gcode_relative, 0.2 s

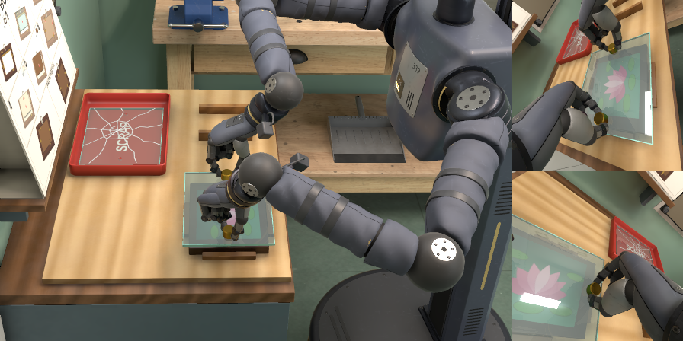R 507 56 68, 0 0 -100, 93 -36 0, 8, tips 14 31 124, 16 63 125, 7 45 62, -10 42 56, -22 42 51. L 532 230 68, 0 1 -100, -43 90 1, 8, tips 16 -31 124, 15 -63 125, 6 -45 64, -10 -43 57, -21 -42 51. Base. Camera 755 1415 1092, -18 -79 -59, -98 20 3

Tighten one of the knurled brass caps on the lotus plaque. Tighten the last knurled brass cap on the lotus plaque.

T1 G91 G1 X0.6 Y0.2 Z-0.5 A0.4 B0.0 C-24.1 S0.0
T2 G91 G1 X0.0 Y0.0 Z0.0 A-0.1 B0.0 C-24.0 S0.0
T2 M100 (thumb) -0.8 1.3 1.2
T2 M100 (index) 0.1 -1.1 1.8
T2 M100 (middle) 0.1 0.1 -1.3
T2 M100 (ring) -0.1 -0.9 -1.0
